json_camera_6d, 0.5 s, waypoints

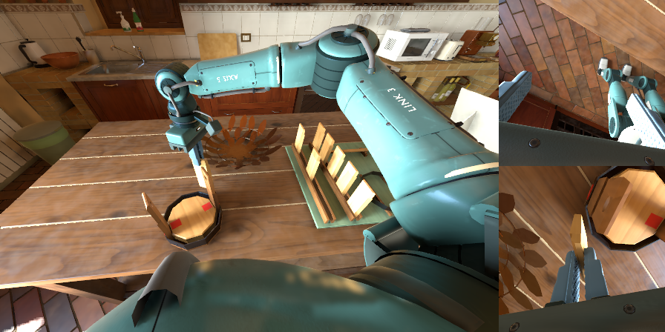R -146 -19 478, -1 71 70, -32 66 -68, 8. L -513 53 130, 0 71 70, 93 -25 26, 110. Base. Head -21 45. Camera 508, 0 -71 -70
{"right": {"position": [-0.146, -0.019, 0.478], "rotation": [0.947, 0.228, -0.225, -0.320, 0.663, -0.677], "gripper": 0.008}, "left": {"position": [-0.513, 0.053, 0.130], "rotation": [-0.367, -0.654, 0.662, 0.930, -0.254, 0.265], "gripper": 0.110}, "base": [0.000, 0.000, 0.000], "head": [-0.367, 0.780]}

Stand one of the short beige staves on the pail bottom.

{"right": {"position": [-0.153, 0.010, 0.473], "rotation": [0.947, 0.223, -0.231, -0.321, 0.664, -0.675], "gripper": 0.000}, "left": {"position": [-0.513, 0.054, 0.130], "rotation": [-0.367, -0.654, 0.662, 0.930, -0.254, 0.265], "gripper": 0.110}, "base": [0.000, 0.000, 0.000], "head": [-0.365, 0.780]}
